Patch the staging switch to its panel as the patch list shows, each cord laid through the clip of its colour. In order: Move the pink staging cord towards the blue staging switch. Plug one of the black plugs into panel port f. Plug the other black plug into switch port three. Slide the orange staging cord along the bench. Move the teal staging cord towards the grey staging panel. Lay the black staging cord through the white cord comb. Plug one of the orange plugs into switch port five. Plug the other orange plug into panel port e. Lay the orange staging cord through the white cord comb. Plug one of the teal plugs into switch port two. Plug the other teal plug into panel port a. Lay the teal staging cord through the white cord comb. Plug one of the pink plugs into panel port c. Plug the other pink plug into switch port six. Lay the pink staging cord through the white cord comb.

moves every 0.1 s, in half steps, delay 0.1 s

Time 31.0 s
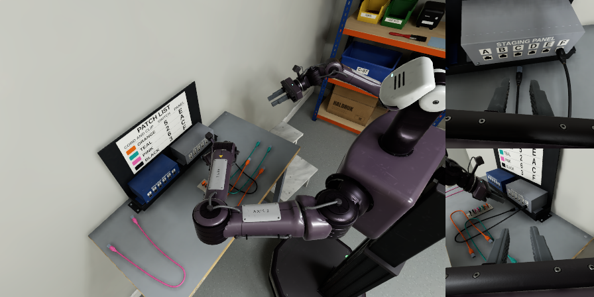C549 R541680477412539472470500595030e669672466 L468717433456571555578500562030e484648321

L488534514
L482552524
L477560531e502520544
L480552526
L487538517
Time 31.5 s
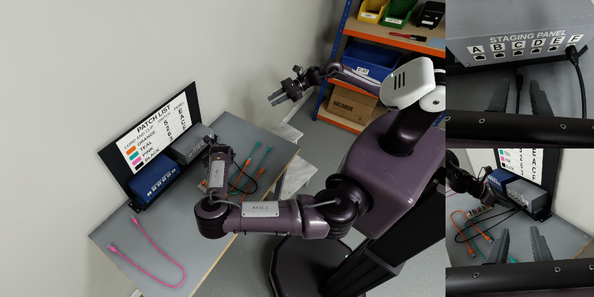C549 R541680477412539472470500595030e669672466 L463730439456571555578500562030e484652330

L492528510
L493524505
L496516503
hold
L500502500500500498471
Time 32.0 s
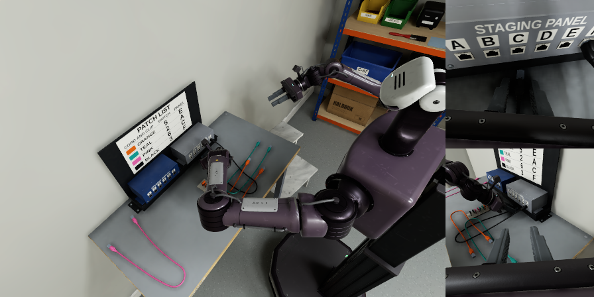C549 R541680476412539472470500595030e669671466 L461736442456571555578500562030e485655333

hold
hold
hold
hold
hold
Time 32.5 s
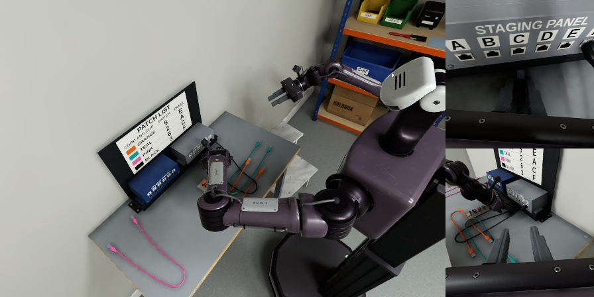C549 R541680477412539472470500595030e669672466 L461736442456571555578500562013e485655333

hold
hold
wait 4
L516488485
L531472470
L545452457
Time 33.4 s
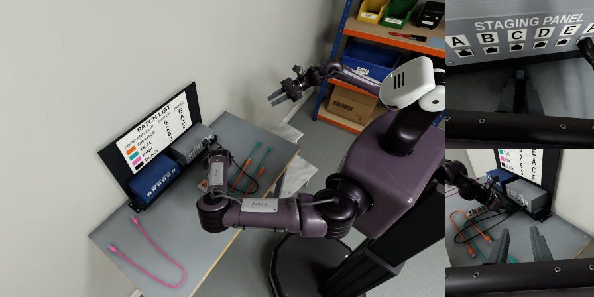C549 R541681477412539472470500595030e669672466 L463735440457571555578500562013e485655332

L557442447500498500500
L554434439500496500500
L543428437500496500500
L519422436500494500500e502468447
L496420432500492502500e506468442
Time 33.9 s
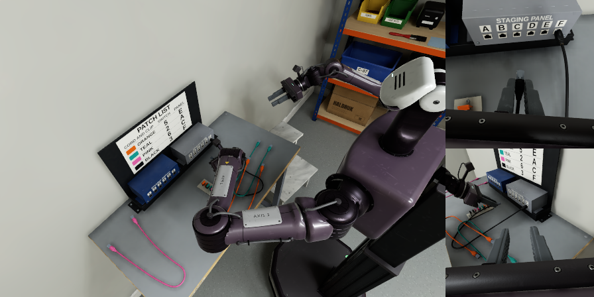C549 R541680477412539472470500595030e669671466 L476718425455571555577500564013e484649317

L474430423500490502500e512478431
L456446417500486500500e519486425
L444466415500486500500
L436484414500486500500
L428496418502486502500
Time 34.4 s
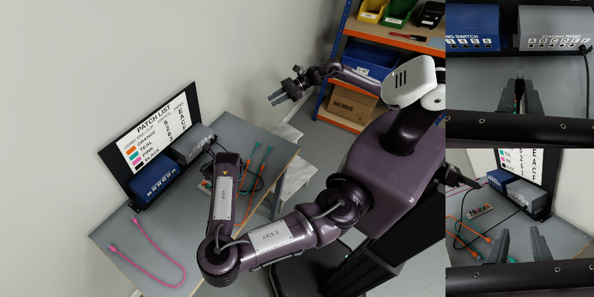C549 R541680476412539472470500595030e669671466 L463703401448570549568500573013e491644292

L423502425503488504500
L419510436505494507500
L413518449510502510500
L413528467513510514500
L416536485515514518500
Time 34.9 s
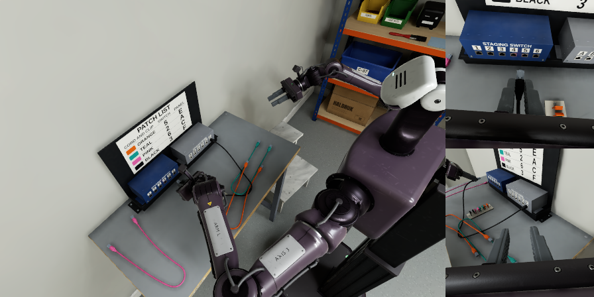C549 R541680476412539472470500595030e669671466 L442706386443564551566499575013e499646279

L436544497513512514500
L460550503508508509500
L481550508
L493546507
L499526504
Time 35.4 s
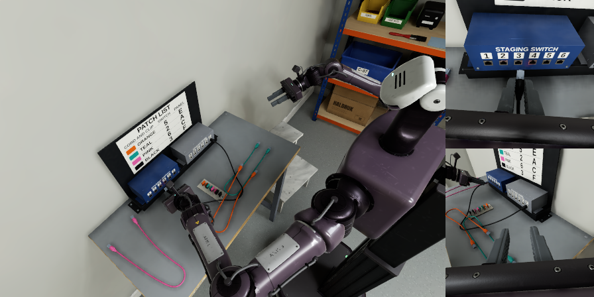C549 R540680476412539472470500595030e669671466 L428721387442555560571499570013e497649281

L502508502
hold
L502498500
L500498502
L490498512
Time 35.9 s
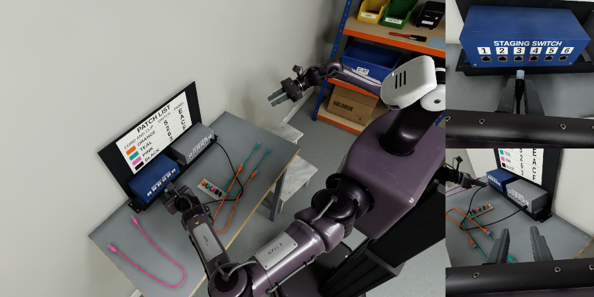C549 R541680476412539472470500595030e669671466 L428722387442555560571499570013e497649282

L481500520498500500500
L479502518
L484502513
L491500508
L495498505
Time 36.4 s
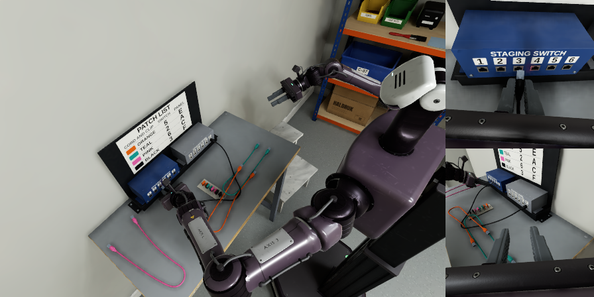C549 R540680477412539472470500595030e669671466 L423723391442556559571500570013e493650287

L496498503
L498498502
L498500500
L498504500
L496504499
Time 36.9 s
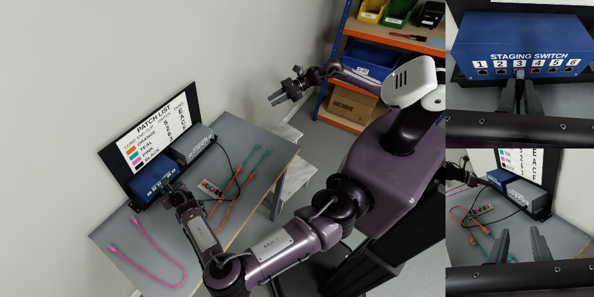C549 R541680476412539472470500595030e669671466 L423723392442556559571500570013e493650288

L495504497
L495500495
L495500497498498498500e492494512
L496496501492494491500
L498492502485488484500
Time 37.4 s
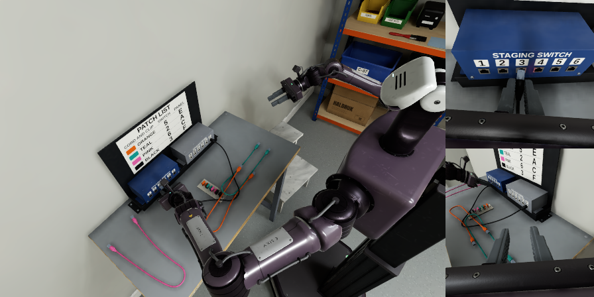C549 R541681476412539472470500595030e669672466 L422724391443559557570500571013e492650290

L499490504482482479500
L499488508482480479500
L498488509490486488500
L495490507495496495500
L497492505
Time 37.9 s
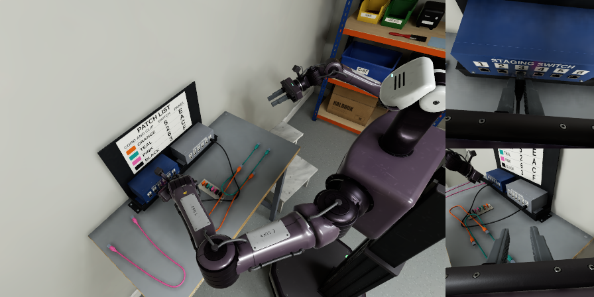C549 R540680477412539472470500595030e669672466 L422722393447574541561500579013e489647297

hold
hold
hold
L495494505
L492492510
L488492510
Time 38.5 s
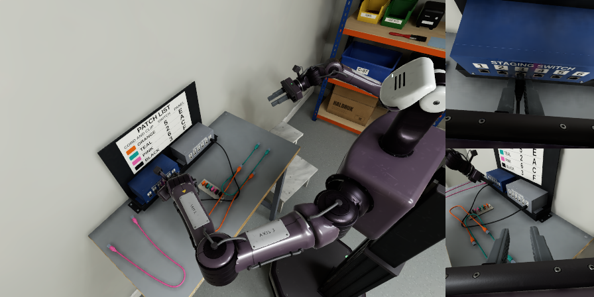C549 R541680476412539472470500595030e669672466 L421722393447575540561500579013e488647299

L482492515
L479492518
L477490518
L475490519
L477490518
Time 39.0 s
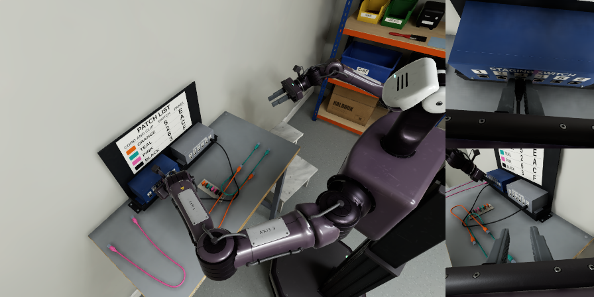C549 R541680476412539472470500595030e669672466 L420722394449576539561501579013e487647302

hold
L479490516
L490492510
L498492502
L500492502
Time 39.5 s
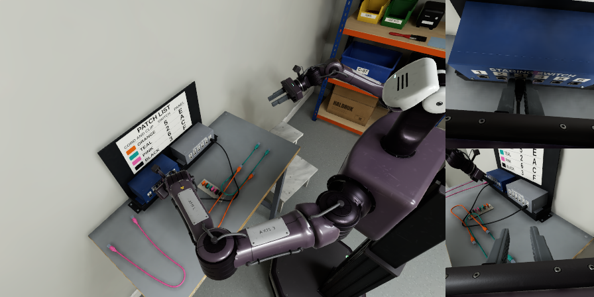C549 R541680476412539472470500595030e669672466 L420722394448576539561501579013e487647302

hold
hold
hold
L502498500500500500500
hold
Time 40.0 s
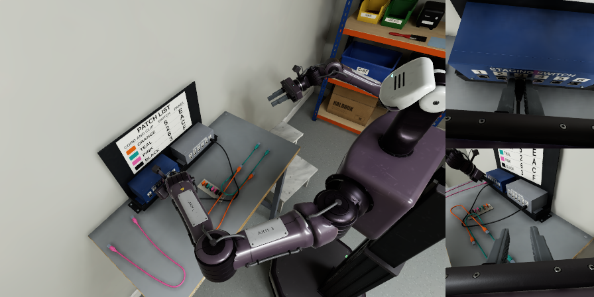C549 R540680476412539473470500595030e669672466 L420722394447575540561501579013e487647301

hold
hold
L504498497500500500510
L504498497500500500507
hold
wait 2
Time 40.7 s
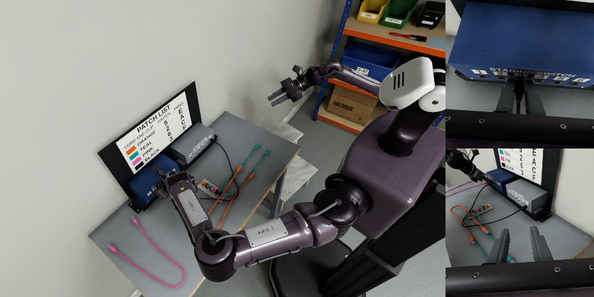C549 R540680477412539472470500595030e669672466 L420722394448575540561501579022e487647300

hold
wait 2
L502496500
L509482494503500504500
L517464491
L515468491502500502500e508504486
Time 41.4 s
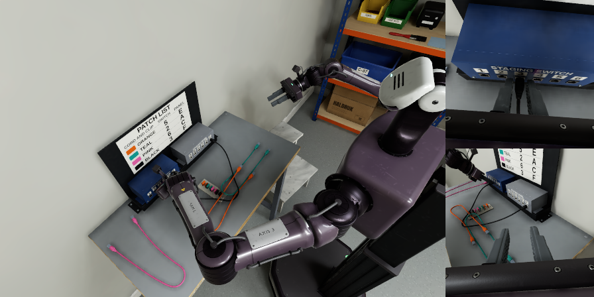C549 R540680477412539472470500595030e669672466 L421720393447574540561501579020e488647299

Le503518493
Le500524502
Le501524504
Le502530502
Le503530504
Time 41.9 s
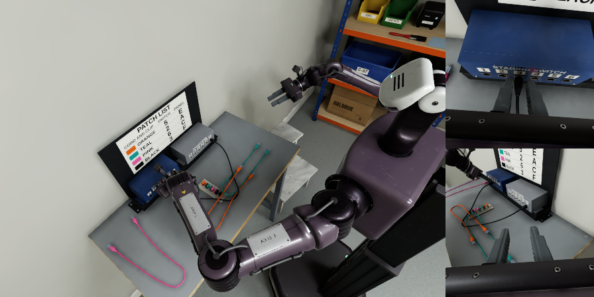C549 R540680477412539472470500595030e669672466 L422717393447574541561500579020e489651296

Le503530504
Le503528504
L502498500e503530506
Le503530506
Le503530508
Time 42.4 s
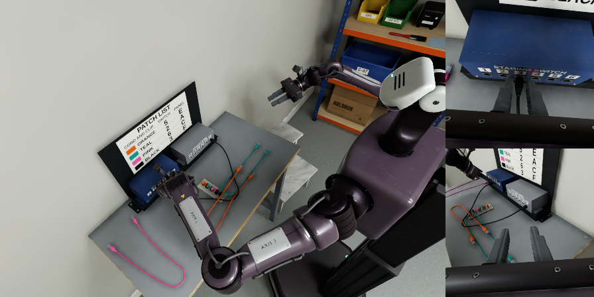C549 R540680476412539472470500595030e669672466 L422717393447574541561500579020e491660295

Le505534507
Le506536511
Le508540511
Le508540513
Le509542515
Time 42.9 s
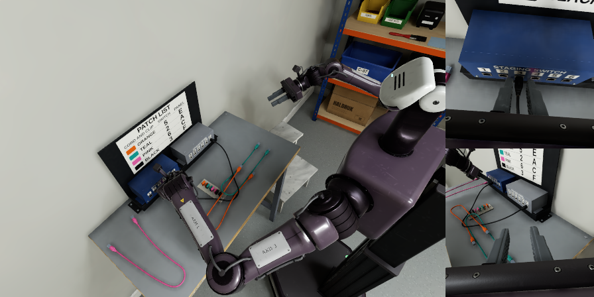C549 R541680476412539472470500595030e669672466 L422717393447574541561500579020e493667296

Le511544516
Le514546520
L502498498500500500503e514546522
L521484484500496500500
L546464465500492500500
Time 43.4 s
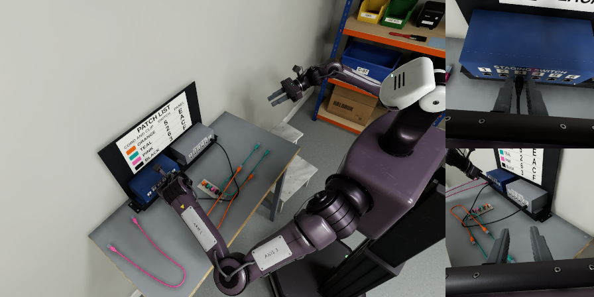C549 R540681476412539472470500595030e669672466 L423717392447574541561500579020e497679299

L566456451500488500500
L579468443500482500500
L583480440500480500500
L583488440500480500500
L582496438500480498500e516448452
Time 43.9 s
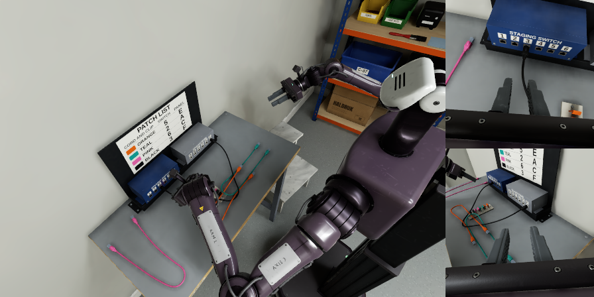C549 R541680476412539472470500595030e669672466 L442709378441574533549500587023e500671284

L584506436500480498500e519454462
L582512438500480500500e520464466
L580518439500480500500e520478474
L578522439500480498500e519492480
L577524441500480498500e510484486
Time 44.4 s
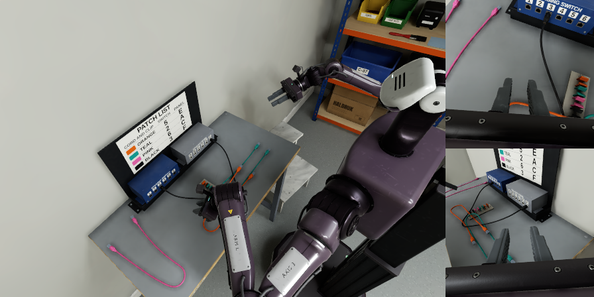C549 R541680476412539472470500595030e669672466 L463711362436574521532500595023e506660273

L568522449500482500500e499472492
L552520460500486498500e492472499
L530514474500492498500
L512506488
hold
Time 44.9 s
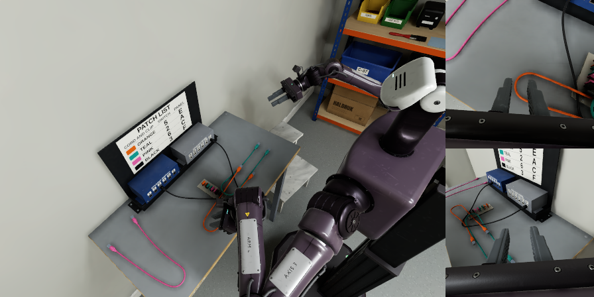C549 R541680477412539472470500595030e669672466 L476716352434574514520500598023e508658270

L502500498
hold
hold
hold
L501506504500508500500
L496514503500514500500
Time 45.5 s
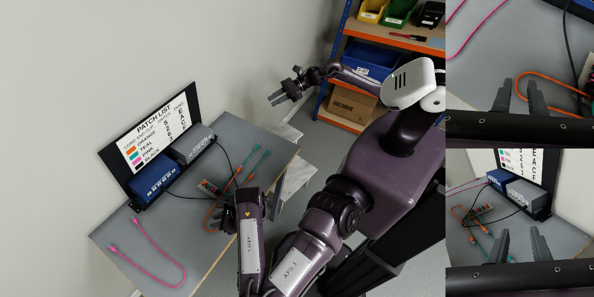C549 R541680476412539472470500595030e669672466 L476716352434574513520500598023e508658270

L493518495500514500500
L489522494500518500500e603544461
L482528499500524500500e595518464
L478532500500528502500e583516477
L476534502500530502500e563522488
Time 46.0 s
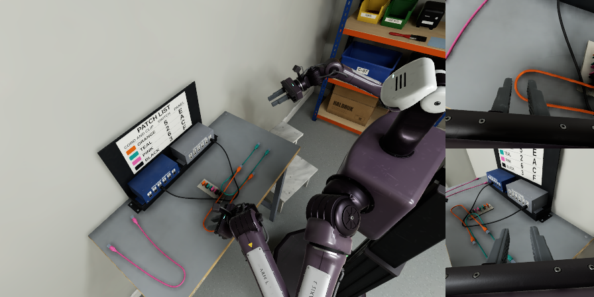C549 R541680476412539472470500595030e669672466 L474722352438575523535500594023e533675260

L480536502500526502500e547526500
L484534503502520502500e536530508
L491534504502512502500e522528510
L497534505e510518508
L498524502
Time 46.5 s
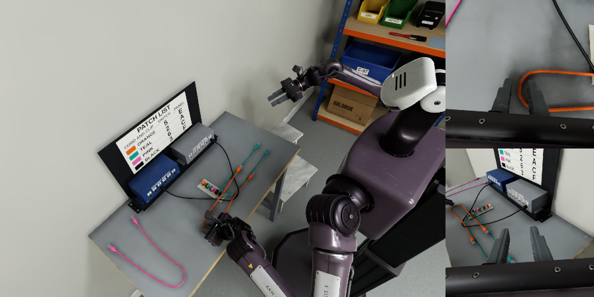C549 R541681476412539472470500595030e669672466 L468733353443574536553500585023e546683260

L500510500
hold
hold
L502498500500500500477
hold
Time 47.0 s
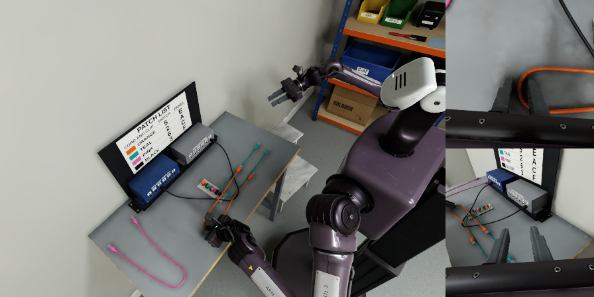C549 R541680476412539472470500595030e669672466 L468736353443574536554500584023e547683260

hold
L502498498
hold
hold
hold
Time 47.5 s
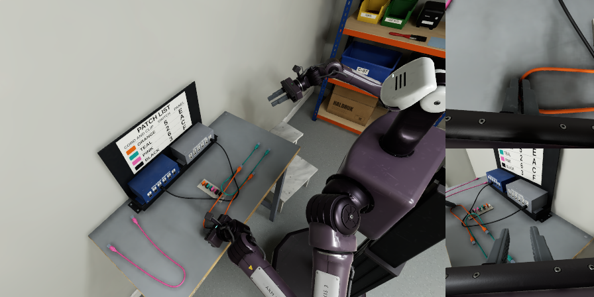C549 R541680476412539472470500595030e669672466 L468736353443574536554500584004e546683260

hold
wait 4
L502498502
hold
hold
hold
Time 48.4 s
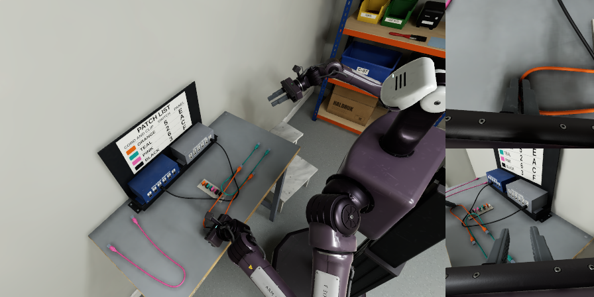C549 R541680476412539472470500595030e669672466 L468736353443574536553500584004e546683260

L501486484500498500500
L502474465500494500500
L504468442500490500500e553510500
L503468428500488500500e576530513
L500470421500486500500e573538523
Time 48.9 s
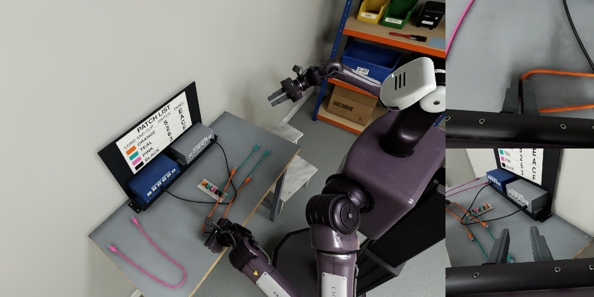C549 R540680476412539472470500595030e669672466 L468730344442574533549500587004e553683259

L493472420498486500500e558538528
L482478424500488500500e534538532
L470486424500490500500e512526520
L460492426500492500500e494506503
L459494430500492500500e485494495
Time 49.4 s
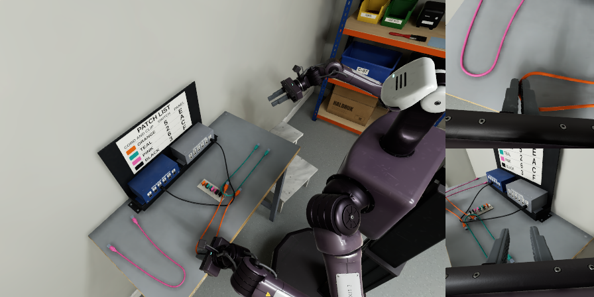C549 R541681477412539472470500595030e669672466 L463725323438574526539500592004e567693266

L465496439498494500500
L473496452498496500500
L485496472
L497498492500498502500
hold
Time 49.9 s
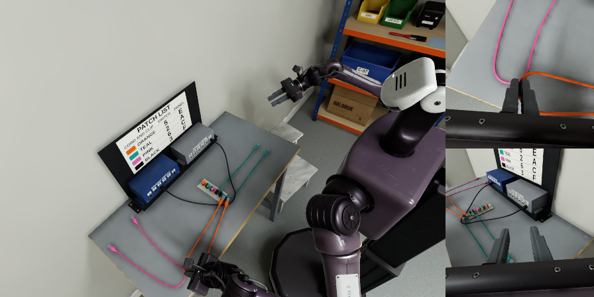C549 R540680476412539472470500595030e669672466 L455724311438575523535500594004e564691264

hold
hold
hold
hold
hold
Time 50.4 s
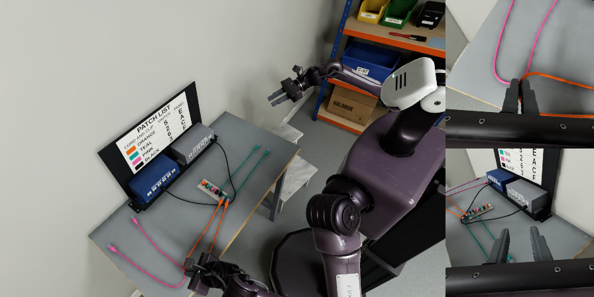C549 R541680476412539472470500595030e669672466 L455724311437574523535500594004e565691264

L485502482500504500500
L465508464500508500500
L450512448502512500500
L443514441502514500500
L441518442500514500500
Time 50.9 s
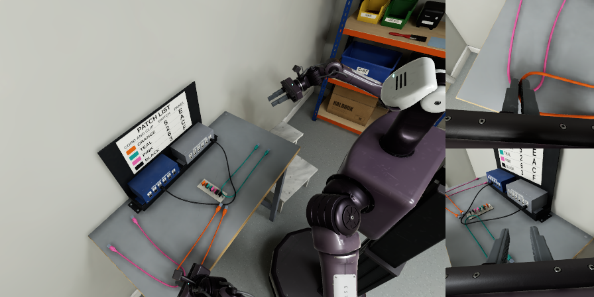C549 R541680476412539472470500595030e669672466 L446726303439574528542499591004e560690263

L444524447498516500500
L455534466500516500500
L468538481500514500524
L484522493
hold
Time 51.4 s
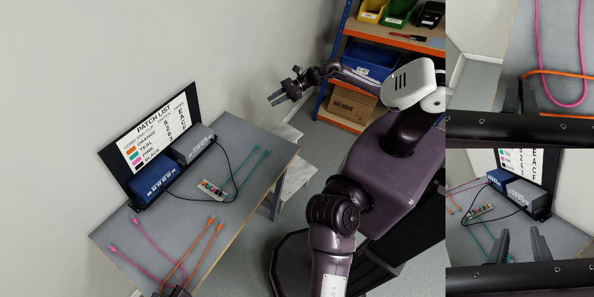C549 R540680476412539472470500595030e669672466 L433735293444575536554499584004e547685261

L506498499
L506498499500500500500
hold
hold
hold
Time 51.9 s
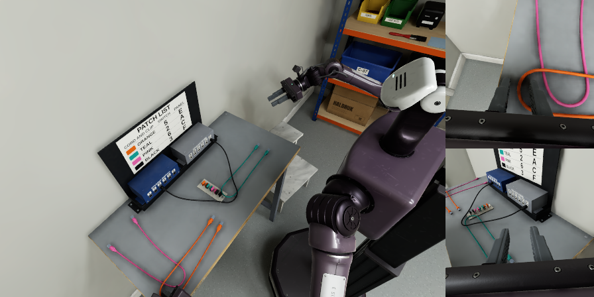C549 R540680476412539472470500595030e669672466 L433735293444575536554499584028e546685261

L502496500
L506478499
L509458496
L513440494e501492494
L513428494e499490494
L513434494
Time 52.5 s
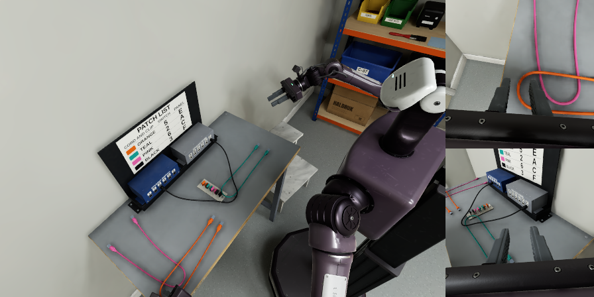C549 R540680476412539472470500595030e669672466 L435727292444574536554499584028e547684260

L509450494
L506474497
L502490500
L502496500
hold
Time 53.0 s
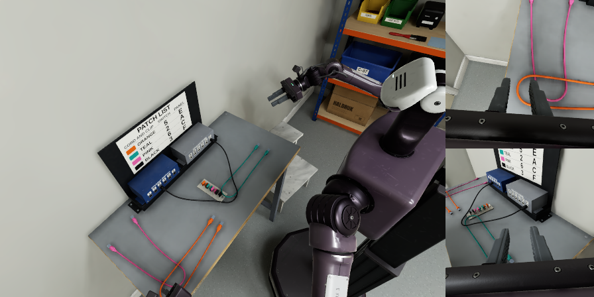C549 R540680476412539472470500595030e669672466 L436716291444575536554499584028e546681259

hold
hold
R517498517 L505488503500512500500
R533498539 L508476509500526500494
R550500560 L515470518500532500500
R561500576 L524472532500534500500
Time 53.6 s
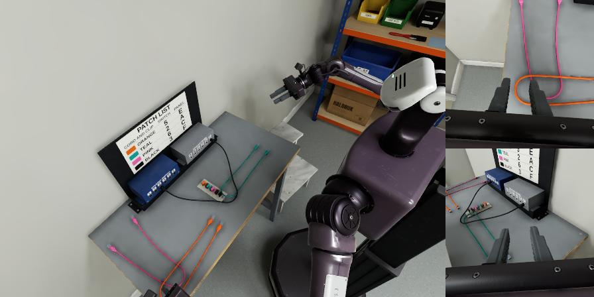C549 R545680482412539472470500595030e671670466 L437713292449575543564499577028e544679258

R566500583 L536478554500532500500e496474489
R566500583 L548484575500528500500e508480488
R564500582500500498500 L556490585500524500500
R561498580 L557492591500522500500
R550498564 L557494591500522500500
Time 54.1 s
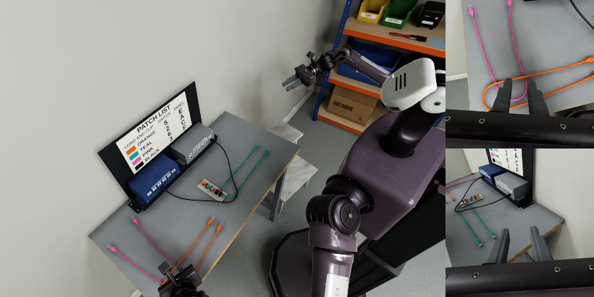C549 R564680507412539472470500595030e673662467 L451709313464575555584500555022e544676256

R537500546 L559494591500522502500
R518500523 L559494591502522500500
L559494591502522500500
L559498589500522500500
L559498589500522500500
